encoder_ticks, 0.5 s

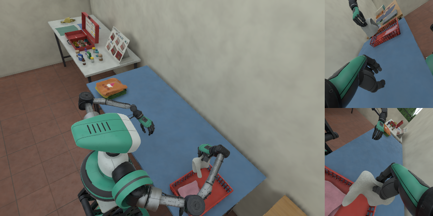R joints 79 45 -58 78 107 -88 -59, 540 -184 243, 0 1 -100, -1 100 1, 5, tips 17 29 124, 22 50 126, 5 48 126, -13 48 122, -28 49 109. L joints 32 91 -41 123 119 -40 -53, 391 233 141, 7 -15 -99, -41 89 -17, 28, tips 15 -25 124, 21 -69 125, 4 -69 125, -13 -69 122, -27 -71 110. Torso joints 261. Base. Camera -149 -605 1395, 44 56 -70, 83 -56 7
2952,2557,1390,2930,3261,1047,1376,5,17,29,124,22,50,126,5,48,126,-13,48,122,-28,49,109,2408,3088,1578,3450,3400,1593,1448,28,15,-25,124,21,-69,125,4,-69,125,-13,-69,122,-27,-71,110,261,0,0,2048

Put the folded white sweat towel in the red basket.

2962,2566,1397,2869,3254,1005,1318,0,20,70,105,18,26,113,5,36,119,-13,47,122,-27,49,109,2408,3088,1578,3451,3400,1594,1448,28,15,-26,124,21,-69,125,4,-69,125,-12,-69,121,-28,-71,109,261,0,0,2048
